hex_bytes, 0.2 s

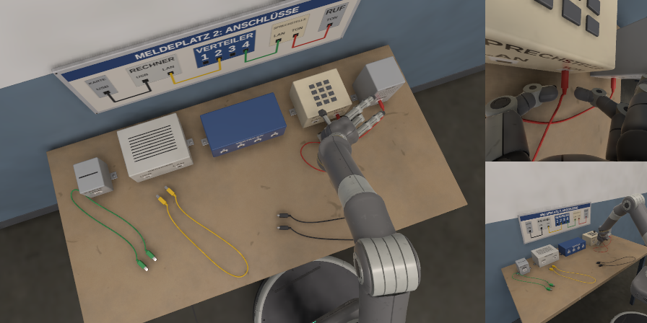R 352 1167 433, 32 72 61, 77 -58 27, 25, tips 0 -25 157, 30 122 159, 0 23 160, -30 125 157. Base. Camera 2025, 1 97 24, 100 -1 0

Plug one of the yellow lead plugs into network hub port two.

7DF85C75C800800800D75800800800800800800800800800800800800800800800
